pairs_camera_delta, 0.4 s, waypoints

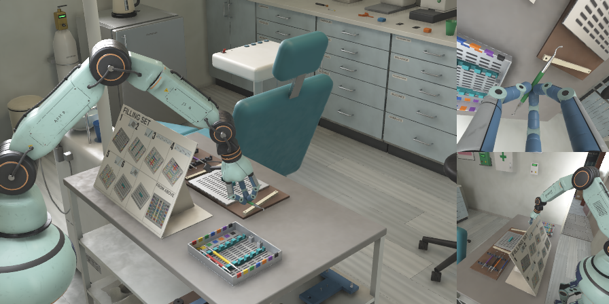R 54 136 1804, 28 81 51, 73 -53 43, 3, tips 0 -11 146, 6 6 144, -6 5 144. Base. Camera 1015, -3 -90 -44

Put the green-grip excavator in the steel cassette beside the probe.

position x=-43 y=+84 z=-111 rotation rx=-2.8 ry=-4.1 rz=+8.3 grip=-3 thumb thumb_x=+0 thumb_y=+7 thumb_z=-3 index index_x=-4 index_y=-4 index_z=-3 middle middle_x=+5 middle_y=-5 middle_z=-3 | base forward=+0 left=+0 turn_left=+0.0
